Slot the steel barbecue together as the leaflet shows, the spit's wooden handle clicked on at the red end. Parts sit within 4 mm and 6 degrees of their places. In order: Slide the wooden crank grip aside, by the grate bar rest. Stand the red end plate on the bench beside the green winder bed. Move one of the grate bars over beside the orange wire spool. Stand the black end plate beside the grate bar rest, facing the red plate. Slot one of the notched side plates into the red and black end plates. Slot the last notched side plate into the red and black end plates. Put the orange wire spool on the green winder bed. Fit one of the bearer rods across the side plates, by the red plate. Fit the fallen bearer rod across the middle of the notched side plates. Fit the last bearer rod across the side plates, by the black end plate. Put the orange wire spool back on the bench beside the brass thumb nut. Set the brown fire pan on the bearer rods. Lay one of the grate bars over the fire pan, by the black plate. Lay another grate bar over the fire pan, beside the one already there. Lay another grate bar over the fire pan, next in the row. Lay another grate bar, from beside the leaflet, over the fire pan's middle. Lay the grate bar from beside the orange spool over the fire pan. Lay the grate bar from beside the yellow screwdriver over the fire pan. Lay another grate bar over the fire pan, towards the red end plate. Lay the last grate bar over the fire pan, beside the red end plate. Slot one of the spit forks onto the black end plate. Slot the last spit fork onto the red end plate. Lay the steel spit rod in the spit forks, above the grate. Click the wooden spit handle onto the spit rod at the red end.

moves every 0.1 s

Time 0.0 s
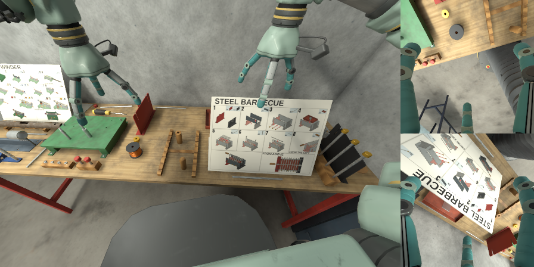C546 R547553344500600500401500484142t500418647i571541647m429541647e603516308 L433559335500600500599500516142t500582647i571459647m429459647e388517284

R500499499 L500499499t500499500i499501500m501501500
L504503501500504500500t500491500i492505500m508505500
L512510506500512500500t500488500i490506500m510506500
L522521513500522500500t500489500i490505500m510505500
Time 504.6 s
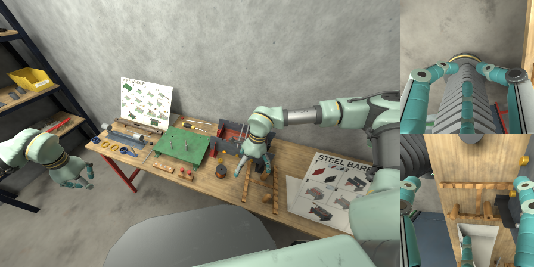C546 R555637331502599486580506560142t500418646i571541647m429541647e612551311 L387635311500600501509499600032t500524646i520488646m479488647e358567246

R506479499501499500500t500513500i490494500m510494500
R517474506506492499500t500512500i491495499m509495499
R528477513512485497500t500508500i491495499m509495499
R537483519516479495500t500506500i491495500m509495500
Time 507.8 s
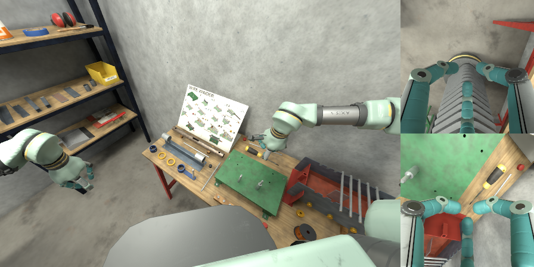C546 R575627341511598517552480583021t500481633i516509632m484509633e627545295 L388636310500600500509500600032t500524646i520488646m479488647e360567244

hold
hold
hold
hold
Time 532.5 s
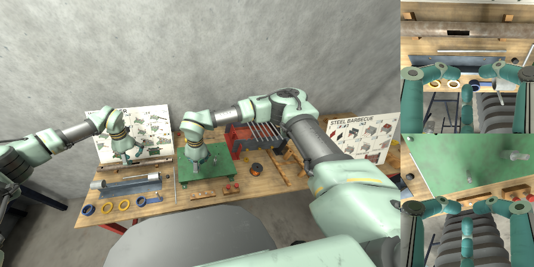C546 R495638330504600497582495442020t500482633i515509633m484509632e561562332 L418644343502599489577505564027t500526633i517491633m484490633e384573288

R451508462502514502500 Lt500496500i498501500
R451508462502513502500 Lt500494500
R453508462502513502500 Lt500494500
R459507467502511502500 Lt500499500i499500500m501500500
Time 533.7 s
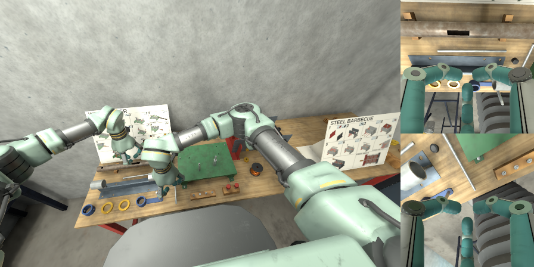C546 R469643310500600500565500424020t500482633i515509633m484509633e535571329 L418644343502599489577505564018t500517633i515492632m485492632e384573288

hold
R502499500
hold
hold
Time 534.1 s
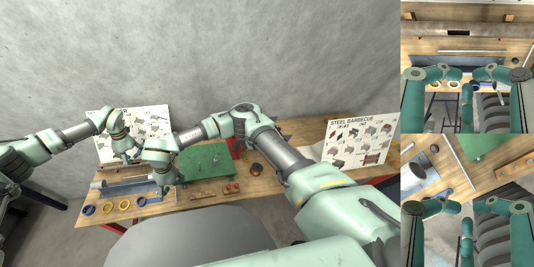C546 R469643311500600500565500424020t500482633i515509633m484509633e536571329 L418644343502599489577505564018t500517633i515492632m485492632e384573288

hold
hold
R501509499
R501521499500501500500
R502537499
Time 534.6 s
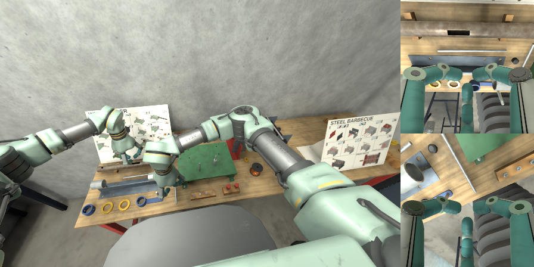C546 R469648311500600500565500424020t500482633i515509633m484509632e536573329 L418644343502599489577505564018t500517633i515492632m485492632e384573288

R502547500
R502552500
R501552500
R501548499501501500500
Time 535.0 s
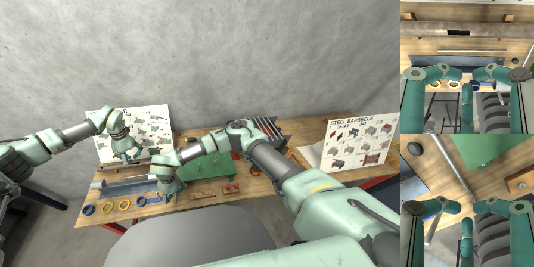C546 R469666311500600500565499424020t500482633i515509633m484509632e535585325 L418644343502599489577505564018t500517633i515492632m485492632e384573288

R501542499
R502531499
R502520499
R502509499
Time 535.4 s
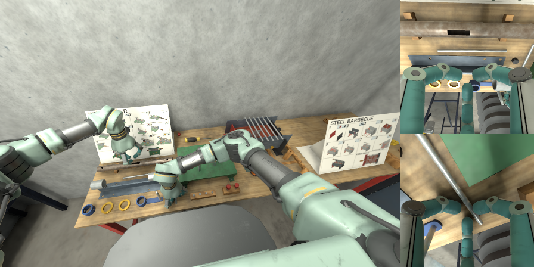C546 R470677311501600500564500423020t500482633i515509633m484509632e534593322 L418644343502599489577505564018t500517633i515492632m485492632e384573288

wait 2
Ri501500500
hold
Rt500505500i496497500m503498500
Rm504497500
Rt500505500i495497500
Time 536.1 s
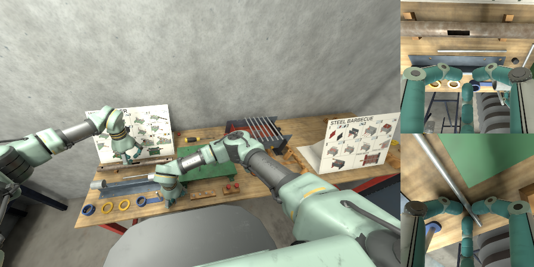C546 R470678311500600500564500423015t500485633i513507633m486508633e534594322 L418644343502599489577505564018t500517633i515492632m485492632e384573288

Rt500505500i495497500m504498500
Ri499500500m504498500
Rt500505499i500500499m505498500
Rt500506499m505498500
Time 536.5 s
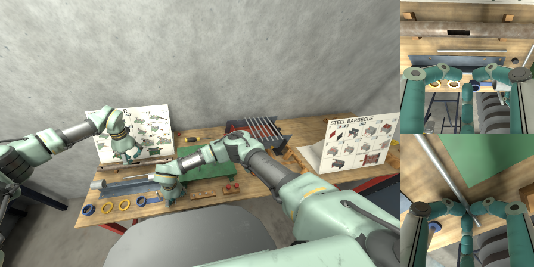C546 R470677311500600501564500423008t500489633i512507634m490505633e534594322 L418644343502599489577505564018t500517633i515492632m485492632e384573288

Rm505498500
Rt500505500m505497500
Rt500504497i492495495m506497495
Rt500508492i486492489m512493488
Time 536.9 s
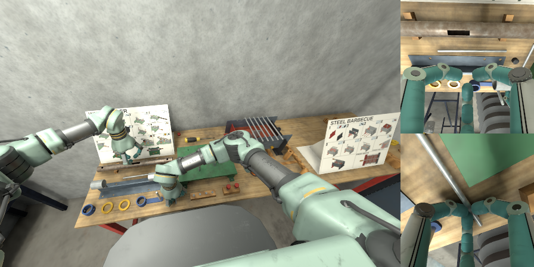C546 R469677311500600500564500423004t500493634i513508633m493504634e534594322 L418644343502599489577505564018t500517633i515492632m485492632e384573288

Rt500506494i489493492m509495491
Rt500507495i488493493m510494492
Rt500508495i488493493m510494492
Ri487492492m511494491
Rt500509494i486492491m512494490
hold
R501498496t500510492i485491489m513493488
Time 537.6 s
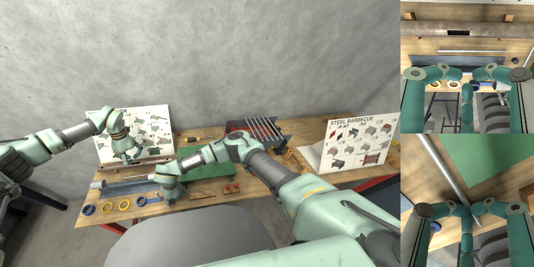C546 R470678311500600500564500423003t500493633i512507633m494503633e534594322 L418644343502599489577505564018t500517633i515492632m485492632e384573288

R502498493
R503498486t500511492i484490488m514492487
R504498482
R505499478t500512491i483490487m515491486
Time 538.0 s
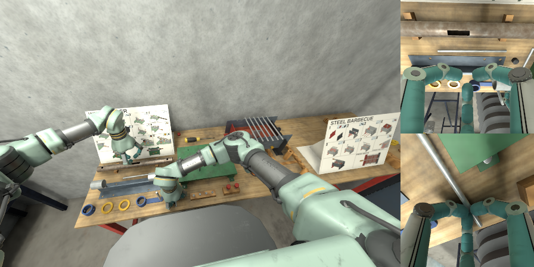C546 R470677307500600500564500423002t500493633i512507633m494503633e534594321 L418644343502599489577505564018t500517633i515492632m485492632e384573288

R505499477i482489486m516491485
R505499477
R505498478t500513490i481488485m517491484
R504498482
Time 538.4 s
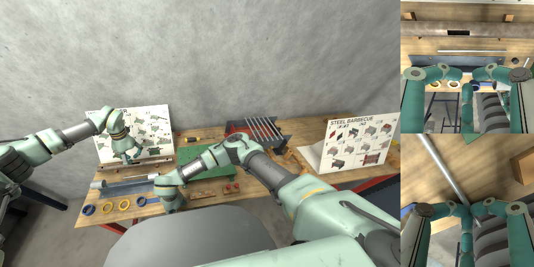C546 R471677300500600501564500423002t500494632i512507633m494503633e534596321 L418644343502599489577505564018t500517633i515492632m485492632e384573288

R503499486
R502499492
hold
hold
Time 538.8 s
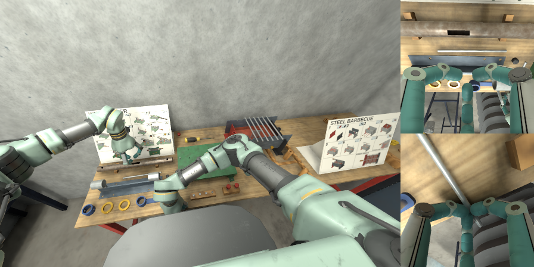C546 R472677296500600500564500423002t500494632i512507633m494503633e534596320 L418644343502599489577505564018t500517633i515492632m485492632e384573288

hold
Rt500510491i483490487m514492486
Rt500501496i491494493m505498493
Rt500491499i501500498m493504498
Rt500488500i505503500m489507500
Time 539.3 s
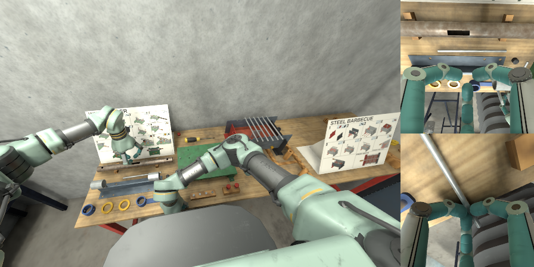C546 R472677296500600500564500423007t500489631i512507631m491503631e534596320 L418644343502599489577505564018t500517633i515492632m485492632e384573288

Rt500487502i506504501m488509501
Rt500493501
Rt500498501i502501501m497502501
Rt500501500
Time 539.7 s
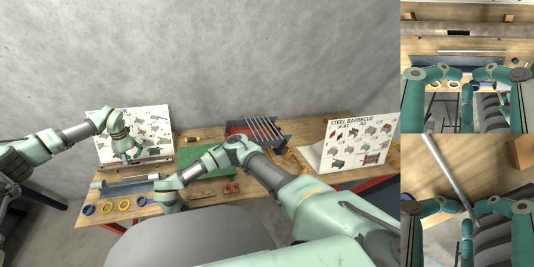C546 R472677296500600500564500423025t500480633i518510633m482511633e534596320 L418644343502599489577505564018t500517633i515492632m485492632e384573288

Rm501499500
hold
R501498499
R501498499500501500500
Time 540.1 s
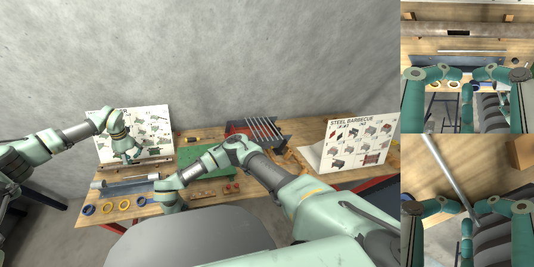C546 R472677296500600500564500423024t500481633i517510633m483510633e534596320 L418644343502599489577505564018t500517633i515492632m485492632e384573288

R500498504500502500500
R499498512
R497498520
R497498525
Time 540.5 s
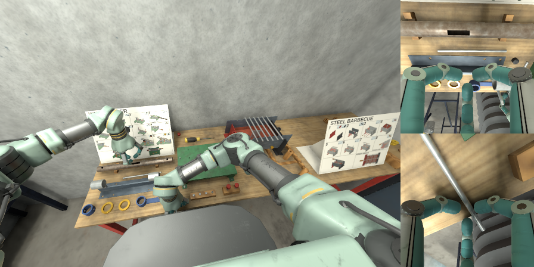C546 R471677301501600500563500422024t500481633i517510633m483510633e534596321 L418644343502599489577505564018t500517633i515492632m485492632e384573288

R497499526
R497499526500501501500
R497499522
R498500516
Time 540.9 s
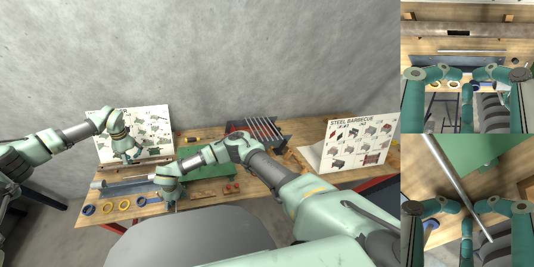C546 R470677310500600500562500422024t500481633i517510633m483510633e535594321 L418644343502599489577505564018t500517633i515492632m485492632e384573288

R500500508
R501500503
hold
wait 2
Rt500505500i495497500m504498500
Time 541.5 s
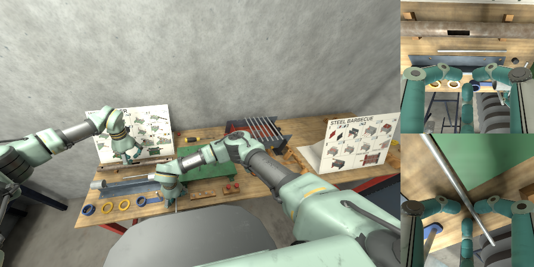C546 R469678311500600500562500422024t500481633i517510633m483510633e535594322 L418644343502599489577505564018t500517633i515492632m485492632e384573288

hold
R501499499i495497500m504498500
Rt500504500i495497500m504497500
Rt500504500i500500499m504497500
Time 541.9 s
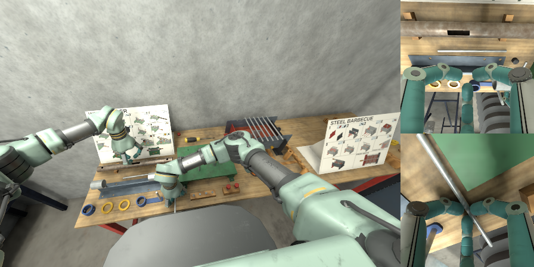C546 R469678311500600500562500422012t500487633i512507633m487507633e535594322 L418644343502599489577505564018t500517633i515492632m485492632e384573288

Rt500504500i501501500m504498500
Rt500499500m505498500
Rm505498500
Rm505498500
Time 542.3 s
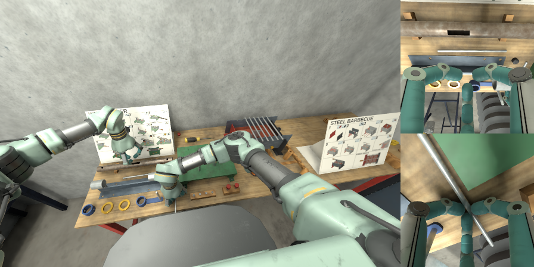C546 R469678311500600500562500422010t500487633i514508633m492504633e535594322 L418644343502599489577505564018t500517633i515492632m485492632e384573288

Rm505498500
Rt500504498i494497497m505498496
hold
Rt500504498i494497496
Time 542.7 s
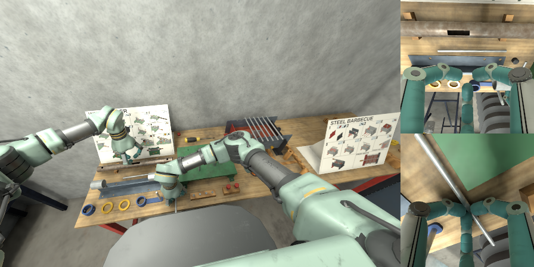C546 R469678311500600500562500422005t500489631i512507633m493502632e535594321 L418644343502599489577505564018t500517633i515492632m485492632e384573288

Ri495497497m504499497
R501499499t500502499
hold
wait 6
R501494499
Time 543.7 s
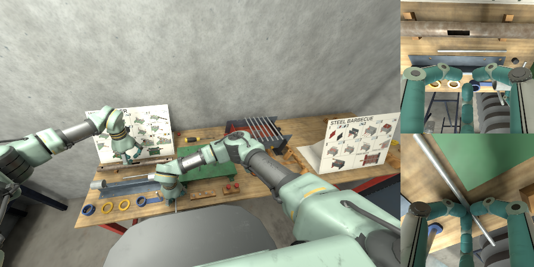C546 R469678311500600500562500422005t500490631i512507632m493502632e535594321 L418644343502599489577505564018t500517633i515492632m485492632e384573288

R502489499
R502477500500501500500
R503467501501503499500
R506453504501510499500
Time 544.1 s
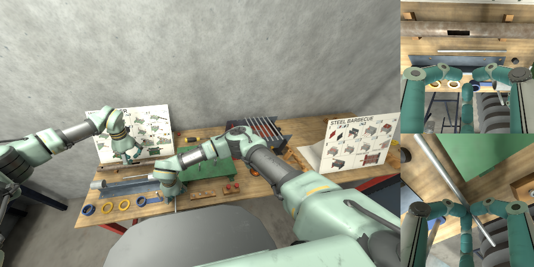C546 R470670312500600501560500420005t500490632i512507632m493502632e535590323 L418644343502599489577505564018t500517633i515492632m485492632e384573288

R510443508502517498500
R515437512503524498500e514467514
R518437515503527497500
R521441517503529498500
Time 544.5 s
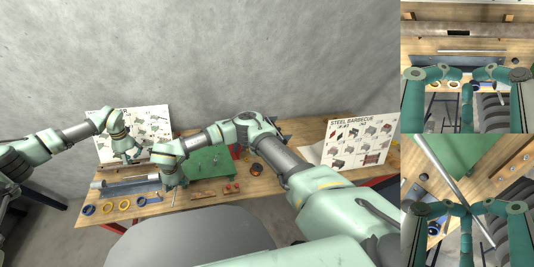C546 R475649316504600504535502407005t500490632i512507632m493502632e540579328 L418644343502599489577505564018t500517633i515492632m485492632e384573288

R524446520503530498500
R527452521503531498500
R529458523504531498500
R531465525504531498500
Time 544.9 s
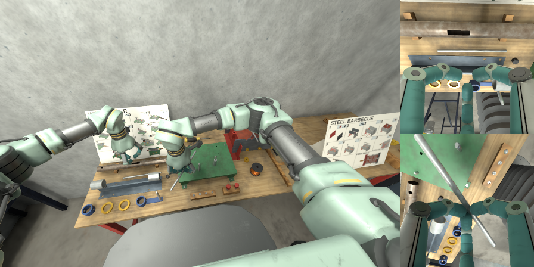C546 R484632324507600506499506400005t500490632i512507632m493502632e548568331 L418644343502599489577505564018t500517633i515492632m485492632e384573288

R532470526504531498500
R534475527504532498500
R535478528504532498500
R536482529504531499500
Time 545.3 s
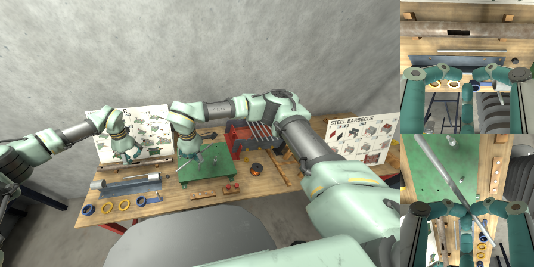C546 R496624334512599507461511409005t500490632i512507632m493502632e558562332 L418644343502599489577505564018t500517633i515492632m485492632e384573288

R536484530504531499500
R537487531505531500500
R538488531505531499500
R538490532505531500500
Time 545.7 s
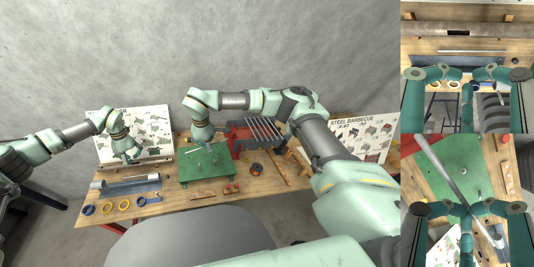C546 R509620345515599507430516430005t500490632i512507632m493502632e568559331 L418644343502599489577505564018t500517633i515492632m485492632e384573288

R538490532505531500500
R538491534505531500500
R539492534505531500500
R539493534505531500500
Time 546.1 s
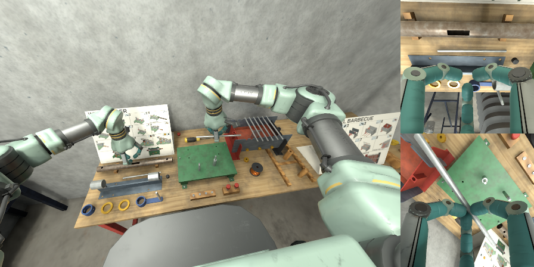C546 R522617358518598506409519463005t500490632i512507632m493502632e577558329 L418644343502599489577505564018t500517633i515492632m485492632e383573288

R539494534505531500500
R538496535505531500500
R538497535505531501500
R538499534505531501500
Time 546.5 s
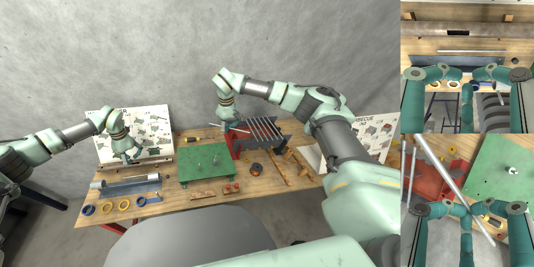C546 R535616370519598504402519500005t500490632i512507632m493502632e582558327 L418644343502599489577505564018t500517633i515492632m485492632e383573288

R539501533506531501500
R539504532506531501500e503503499
R539508530506531501500
R539512529505531502500
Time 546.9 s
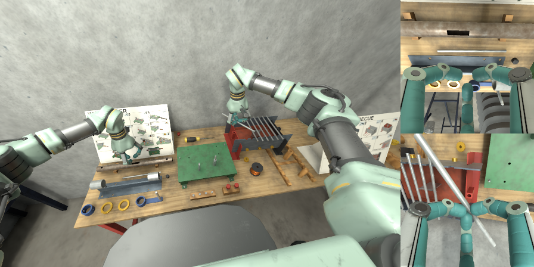C546 R549618382519598504409516538005t500490632i512507632m493502632e585559326 L418643343502599489577505564018t500517633i515492632m485492632e383572288

R540517527505531502500
R540524523505531502500e496515500
R539529519505530502500e495517500
R534530513505526502500e496517500
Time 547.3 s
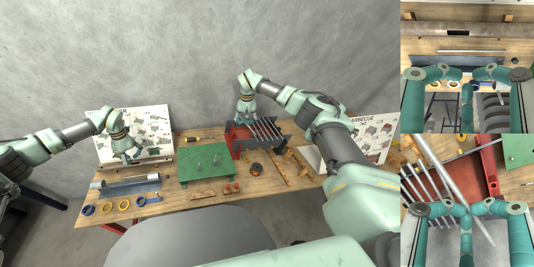C546 R563627390518598502430511570005t500490632i512507632m493502632e585564326 L418644343502599489577505564018t500517633i515492632m485492632e383573287

R528527509504521501500
R516517504503513501500
R507507500501506500500
hold
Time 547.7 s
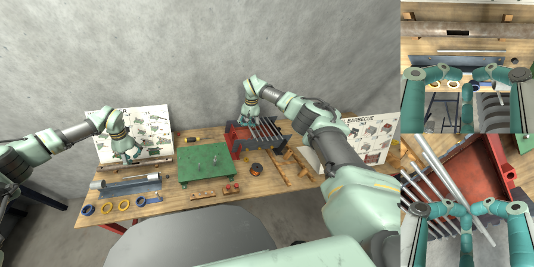C546 R569634392517599501441509580005t500490632i512507632m493502632e585568325 L418644343502599489577505564018t500517633i515492632m485492632e383573287

hold
hold
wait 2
R499497498
hold
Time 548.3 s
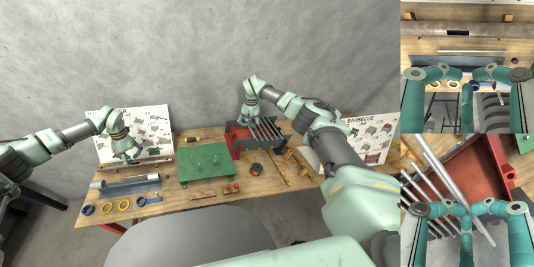C546 R568633392517598501441509580005t500490632i512507632m493502632e585568325 L418644343502599489577505564018t500517633i515492632m485492632e383573288

hold
R499498498
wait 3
R501503498
R501509498
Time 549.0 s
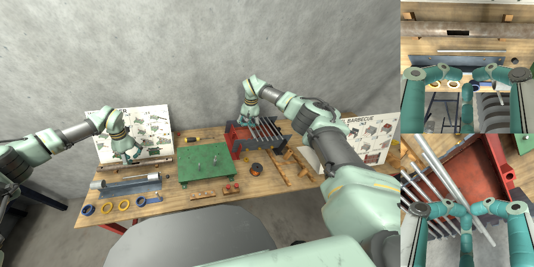C546 R568634392517598501441509580005t500490632i512507632m493502632e585568325 L418644343502599489577505564018t500517633i515492632m485492632e383573288

R502516498501499500500
R501519498
R501516498
R501511498
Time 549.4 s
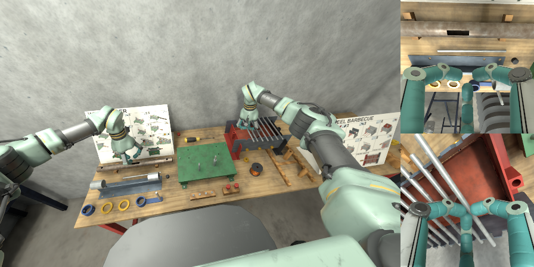C546 R569641392517598502440509580005t500490632i512507632m493502632e584572325 L418644343502599489577505564018t500517633i515492632m485492632e383573288

R500506498
R500505498
hold
R500501498
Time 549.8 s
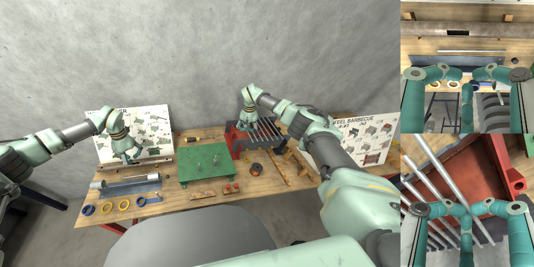C546 R569643392517598502440509580005t500490632i512507632m493502632e584574325 L418644343502599489577505564018t500517633i515492632m485492632e383573288

hold
hold
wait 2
R501499497
hold
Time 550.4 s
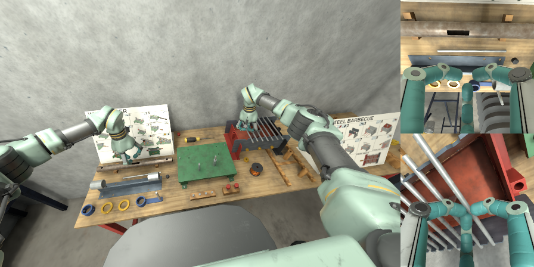C546 R569643392517598502440508580005t500490632i512507632m493502632e584574325 L418644343502599489577505564018t500517633i515492632m485492632e383573288

hold
hold
R500499500
R500499502
hold
